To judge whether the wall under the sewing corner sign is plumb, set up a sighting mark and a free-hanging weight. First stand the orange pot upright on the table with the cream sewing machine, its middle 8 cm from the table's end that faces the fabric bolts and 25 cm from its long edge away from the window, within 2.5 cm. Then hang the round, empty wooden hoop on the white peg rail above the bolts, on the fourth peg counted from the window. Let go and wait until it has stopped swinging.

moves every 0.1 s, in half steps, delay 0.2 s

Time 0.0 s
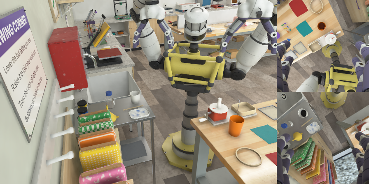C529 R518588565500600500595500469202t529383735i529616735m471616735r471384735e501555670 L634582499500600500405500531202t529617735i529383734m471383734r471617734e708555571

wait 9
Lt500499500i500501500m500501500r500499500
L500506500t500488500i500512500m500512500r500488500
L500512500i500512500m500512500r500488500e514508487
L501522498t500490500i500511500m500511500r500489500e525514475
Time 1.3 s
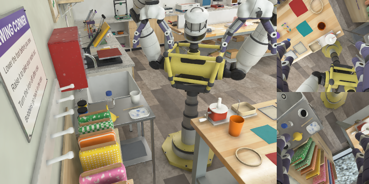C529 R518588565500600500595500469202t529383735i529616735m471616735r471384735e501555670 L634582499500600500405500531201t529613735i529387735m471387735r471613735e709555571

L500532496500498500500t500494500i500511500m500511500r500489500e534520469
L500544496t500495500i500511500m500511500r500489500e538522464
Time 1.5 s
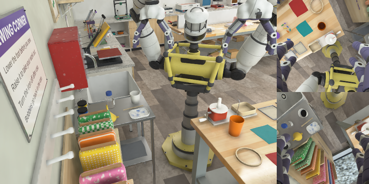C529 R518588565500600500595500469202t529383735i529616735m471616735r471384735e501555670 L634584499500600500405500531183t529605735i529396735m471396735r471604735e711557569

L497554496502498501500t500494500i500511500m500511500r500489500e543528460
L498562495502498501500t500493500i500511500m500511500r500489500e548536451
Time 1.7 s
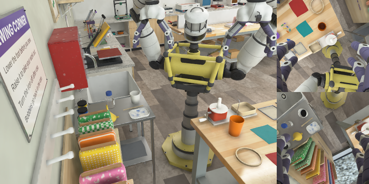C529 R518588565500600500595500469202t529383735i529616735m471616735r471384735e501555670 L634587499501600499405501530175t529602735i529401735m471401735r471599735e713558567

L499564493502496501500t500492500i500511500m500511500r500489500e550544443
L499568493t500492500i500511500m500511500r500489500e550552436
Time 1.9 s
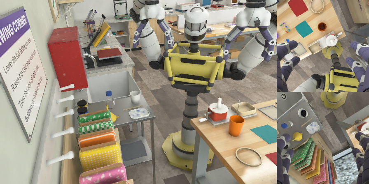C529 R518588565500600500595500469202t529383735i529616735m471616735r471384735e501555670 L634593499501600499404501530165t529598735i529408735m471408735r471592735e717560564

L500568496503498504500t500492500i500511500m500511500r500489500e546556434
L500570496503496504500t500491500i500511500m500511500r500488500e542554441
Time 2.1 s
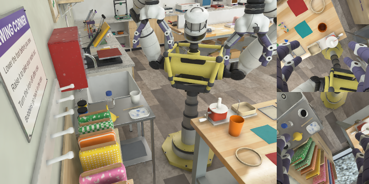C529 R518588565500600500595500469202t529383735i529616735m471616735r471384735e501554670 L634600498501600499404502528152t529592735i529415735m471415735r471585735e722564558

L499568493t500491500i500512500m500512500r500488500
L499568493502498501500t500491500i500512500m500512500r500488500
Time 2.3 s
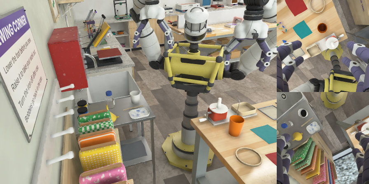C529 R518588565500600500595500469202t529383735i529616735m471616735r471384735e501555670 L634609497501600499404501526137t529586735i529423735m471423735r471577735e729572549

L498568495502498501500t500491500i500512500m500512500r500488500e527542460
L500568496502496501500t500490500i500510500m500510500r500495500e527544460
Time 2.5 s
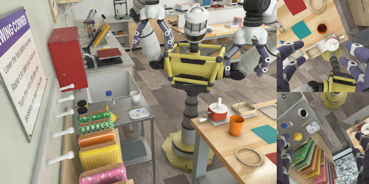C529 R519588565500600500595500469202t529383735i529616735m471616735r471384735e501555670 L634614497500600499403501526127t529581735i529429735m471429735r471571735e731574548

L501570494t500490500i500505500m500505500r500495500e524534470
L498570495502496501500t500490500i500503500m500503500r500496500e521526482
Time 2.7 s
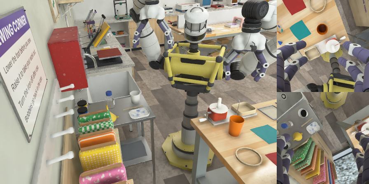C529 R518588565500600500595500469202t529383735i529616735m471616735r471384735e501555670 L634621496500600499403501525114t529575735i529436735m471436735r471564735e733577544

L498566495t500489500e520522486
L499568493502496501500t500494500i500512499m500512499r500489499e520522486
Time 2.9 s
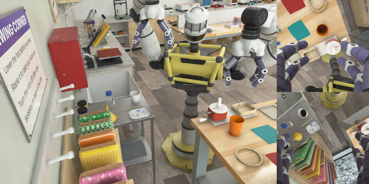C529 R519588565500600500595500469202t529383735i529616735m471616735r471384735e501555670 L634629496501600499403501523104t529569735i529439735m471439735r471562735e736581541

L499568493t500497500i500501500m500501500r500499500e520522486
L500568496502498501500t500498500e519532479
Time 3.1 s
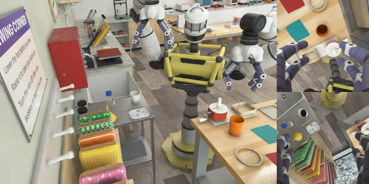C529 R518588565500600500595500469202t529383735i529616735m471616735r471384735e501555670 L634636495501600499403501522096t529562735i529440735m471440735r471560735e737583540

L500568496499496502500e520548465
L500568491
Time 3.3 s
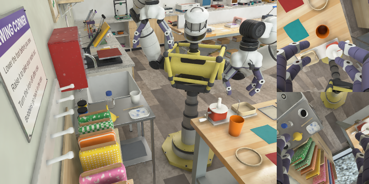C529 R519588565500600500595500469202t529383735i529616735m471616735r471384735e501554670 L634643494501600500402501521091t529561735i529445734m471445734r471556734e739585538

L498566487501496503500
L496560482
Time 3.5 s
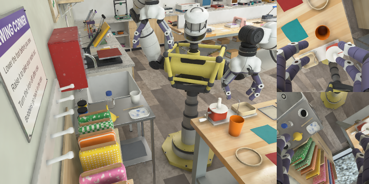C529 R518588565500600500595500469202t529383735i529616735m471616735r471384735e501555670 L634650494501600499402501519092t529559735i529441735m471441735r471559735e741590535

L496554475502496501500
L496550463
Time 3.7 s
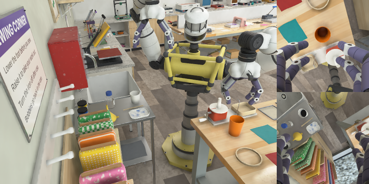C529 R519588565500600500595500469202t529383735i529616735m471616735r471384735e501555670 L633657492500600500402500518093t529559735i529441735m471441735r471559735e742594532

L495546456500496500500e491512483
L494538453e487508486
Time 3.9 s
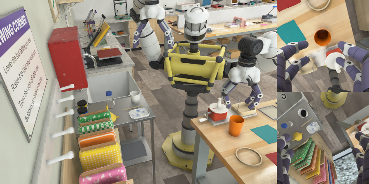C529 R518588565500600500595500469202t529383735i529616735m471616735r471384735e501555670 L633663490500600500401500517093t529559735i529441735m471441735r471559735e742596530

L494530453
L494522458497498501500
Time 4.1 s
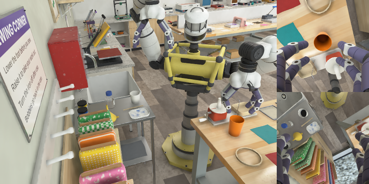C529 R518588565500600500595500469202t529383735i529616735m471616735r471384735e501554670 L632668484501600501401501516093t529559735i529441735m471441735r471559735e740598527

L495518468
L497512477497498501500
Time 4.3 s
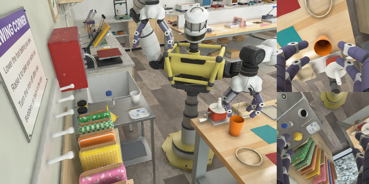C529 R518588565500600500595500469202t529383735i529616735m471616735r471384735e501554670 L632670480501600501401500516093t529559735i529441735m471441735r471559735e739599526

L498508487
L499504493
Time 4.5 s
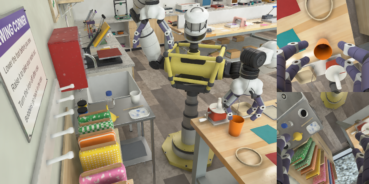C529 R518588565500600500595500469202t529383735i529616735m471616735r471384735e501554670 L631672476500600501401500515093t529559735i529441735m471441735r471559735e738600524

hold
hold
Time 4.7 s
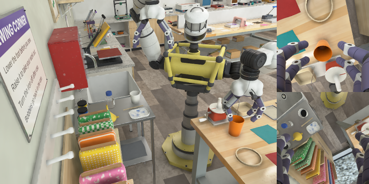C529 R518588565500600500595500469202t529383735i529616735m471616735r471384735e501554670 L631673476500600501401500514093t529559735i529441735m471441735r471559735e738600524

hold
L500506500
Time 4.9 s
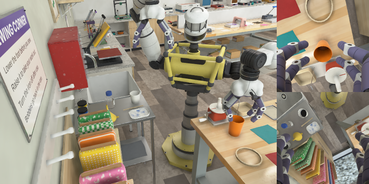C529 R518588565500600500595500469202t529383735i529616735m471616735r471384735e501554670 L631673475500600500401500514093t529559735i529441735m471441735r471559735e738600524

L498514499
L498526499
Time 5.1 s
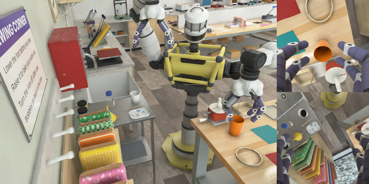C529 R518588565500600500595500469202t529383735i529616735m471616735r471384735e501554670 L631673475500600500401500514093t529559735i529441735m471441735r471559735e738600524

L498536499e505508496
L500548500e507512495
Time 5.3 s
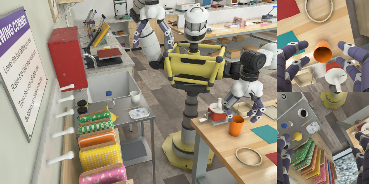C529 R518588565500600500595500469202t529383735i529616735m471616735r471384735e501554670 L631674475500600500401500514093t529559735i529441735m471441735r471559735e738601524

L501550498t500494500i500506500m500506500r500494500e508514493
L500548500t500488496i500512496m500512496r500488496e507516492
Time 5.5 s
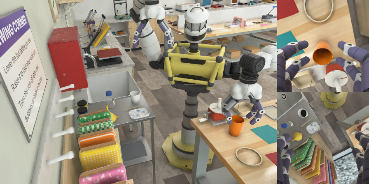C529 R518588565500600500595500469202t529383735i529616735m471616735r471384735e501554670 L631680475501600500401501514093t529559735i529441735m471441735r471559735e738602523

L500540500t500487493i500512494m500512494r500488494
L500530500t500489487i500511488m500511488r500489488
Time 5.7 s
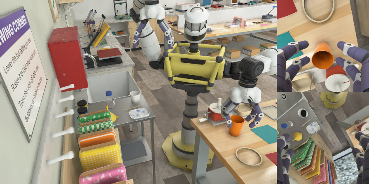C529 R518588565500600500595500469202t529383735i529616735m471616735r471384735e501554670 L631685475501600500401501514081t529553734i529447734m471447734r471553734e739604522

L500518500i500506490m500502501r500498501e509522489
L500510500t500497496i500500501m500504500r500496500e510526487
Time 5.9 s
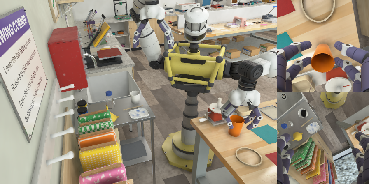C529 R518588565500600500595500469202t529383735i529616735m471616735r471384735e501555670 L631688475501600500401501515064t529544727i529455728m471451729r471549728e739605522

Lt500500506i500501505m500508501r500492501e507524488
Lt500498506i500506504m500512497r500488497
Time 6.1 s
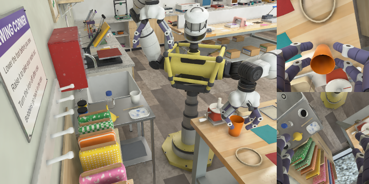C529 R518588565500600500595500469202t529383735i529616735m471616735r471384735e501554670 L631689475500600500401500515059t529542722i529458723m471450729r471549729e739606521

Lt500497503i500509499m500514497r500487497
Lt500496500r500487497
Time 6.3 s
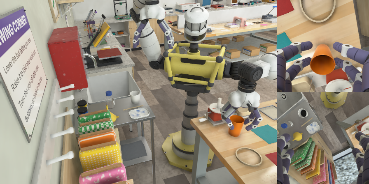C529 R519588565500600500595500469202t529383735i529616735m471616735r471384735e501554670 L631690475500600500401500514060t529542726i529457728m471451730r471548730e740609520

Lm500513497
hold
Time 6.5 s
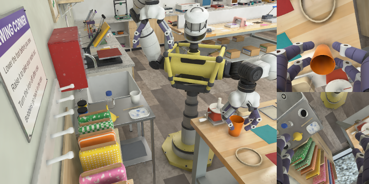C529 R518588565500600500595500469202t529383735i529616735m471616735r471384735e501554670 L631690475500600500401500514052t529540727i529463727m471452729r471548729e740609519

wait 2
L500494500
L498488499
L495476497
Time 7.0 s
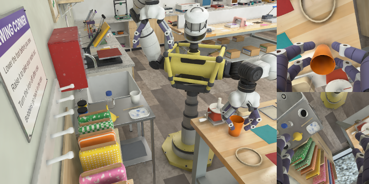C529 R518588565500600500595500469202t529383735i529616735m471616735r471384735e501554670 L631690475500600500401500514048t529538727i529464726m471452729r471548729e740609519

L488468493
L477462487
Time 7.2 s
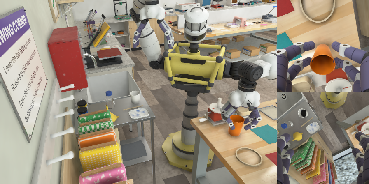C529 R518588565500600500595500469202t529383735i529616735m471616735r471384735e501555670 L631688475500600500401500514048t529538727i529464726m471452729r471548729e740609519

L465458480
L455468474
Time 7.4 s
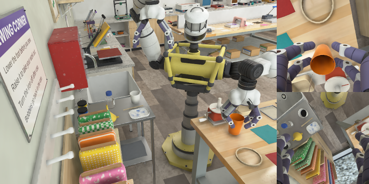C529 R519588565500600500595500469202t529383735i529616735m471616735r471384735e501554670 L630685474500600500401500515048t529538727i529464726m471452729r471548729e739608519

L448480471e440482492
L448498471e441488490
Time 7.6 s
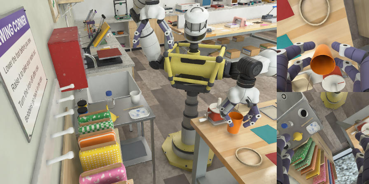C529 R518588565500600500595500469202t529383735i529616735m471616735r471384735e501554670 L626680472500600500401500515048t529538727i529464726m471452729r471548729e735606519

L449508472e447494488
L456520475
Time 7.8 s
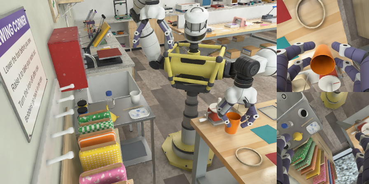C529 R518588565500600500595500469202t529383735i529616735m471616735r471384735e501555670 L620679469500600501401500515048t529538727i529464726m471452729r471548729e728605518

L464522478
L476518486
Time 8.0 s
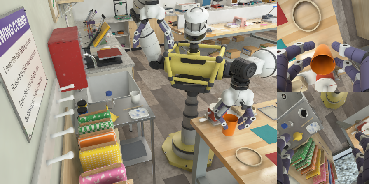C529 R518588565500600500595500469202t529383735i529616735m471616735r471384735e501555670 L615680466501600501401501515048t529538727i529464726m471452729r471548729e722604516

L484510491
L493502496
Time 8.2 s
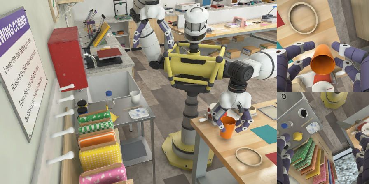C529 R518588565500600500595500469202t529383735i529616735m471616735r471384735e501555670 L612683464501600501401501514048t529538727i529464726m471452729r471548729e718605515

hold
hold
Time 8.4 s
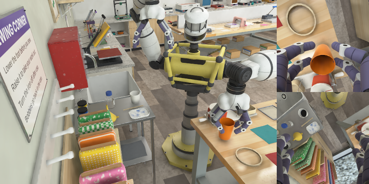C529 R518588565500600500595500469202t529383735i529616735m471616735r471384735e501555670 L610683463501600501401501514048t529538727i529464726m471452729r471548729e716605514

hold
hold
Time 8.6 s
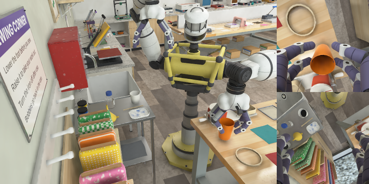C529 R518588565500600500595500469202t529383735i529616735m471616735r471384735e501555670 L610684463501600500401501514048t529538727i529464726m471452729r471548729e716605514

hold
hold
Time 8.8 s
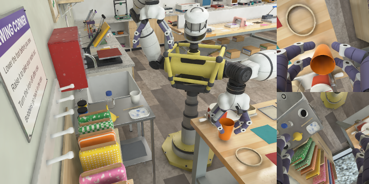C529 R518588565500600500595500469202t529383735i529616735m471616735r471384735e501555670 L610684463500600500401500514048t529538727i529464726m471452729r471548729e716605514

hold
L500502500
L500506500
L500514500
L500520500
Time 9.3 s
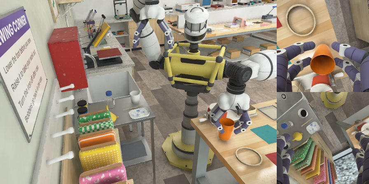C529 R518588565500600500595500469202t529383735i529616735m471616735r471384735e501555670 L610684463500600500401500514048t529538727i529464726m471452729r471548729e716605514

L500524500
L502522501
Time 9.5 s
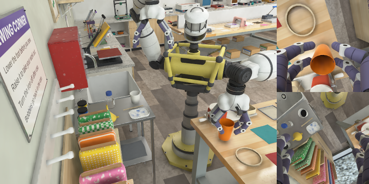C529 R518588565500600500595500469202t529383735i529616735m471616735r471384735e501555670 L610685463500600500401500515048t529538727i529464726m471452729r471548729e717606514

L502516501
L500508500t500501500
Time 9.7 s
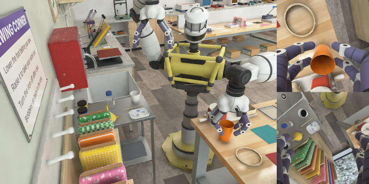C529 R518588565500600500595500469202t529383735i529616735m471616735r471384735e501555670 L610687463500600500401500514048t529538727i529464726m471452729r471548729e717607513

Lt500505502i500495503m500507500r500492500
Lt500514505i500485506m500497503r500503503
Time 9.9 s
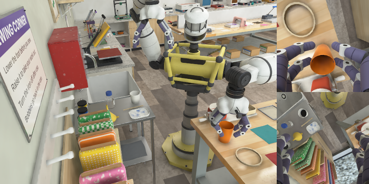C529 R518588565500600500595500469202t529383735i529616735m471616735r471384735e501555670 L611690463500600500401500515048t529538727i529464726m471452729r471548729e717608513

L500502500t500519507i500478508m500490505r500510505
Lt500515505i500482505m500489504r500511504
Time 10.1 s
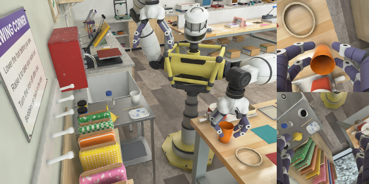C529 R518588565500600500595500469202t529383735i529616735m471616735r471384735e501555670 L610690463500600500401500515054t529541729i529462728m471452730r471548730e717608512

hold
hold
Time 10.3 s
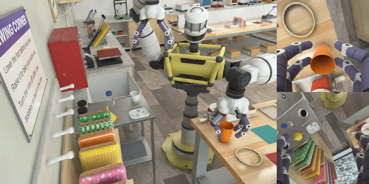C529 R518588565500600500595500469202t529383735i529616735m471616735r471384735e501555670 L610690463500600500401500515075t529551732i529451732m471448732r471552732e717608512

Lm500499500r500501500
hold
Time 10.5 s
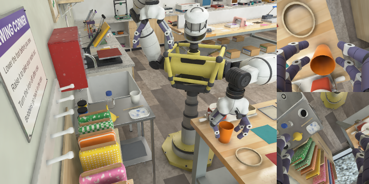C529 R518588565500600500595500469202t529383735i529616735m471616735r471384735e501555670 L610690463500600500401500515091t529558735i529442735m471441735r471559734e717608512

hold
R495502493497502501500t500512500i500488500m500488500r500512500 L500494500
R490506485495504502500e482506495 L500484500
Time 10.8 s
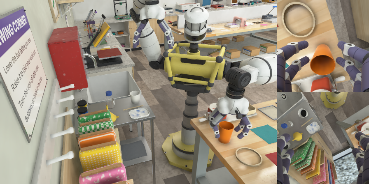C529 R518588565500600500595500469202t529383735i529616735m471616735r471384735e501555670 L610690463500600500401500515092t529559735i529441734m471441735r471559735e717608512

R479512472492508502500t500510500i500489500m500489500r500511500e461516487 L500470500e497484510
R467518461489512503500t500506499i500490499m500490499r500510499e446524481 L498462499500498500500
